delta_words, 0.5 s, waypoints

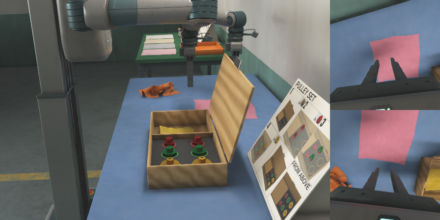R 96 448 1623, -1 100 0, -7 0 -100, 43. L 303 445 1685, -1 100 0, -9 0 -100, 43. Base. Camera 1379, -1 33 94, 100 4 0

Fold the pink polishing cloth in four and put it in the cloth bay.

R right 39 down 59 away 14 cw 1 L right 42 down 62 near 68 tipright 1 B500500500
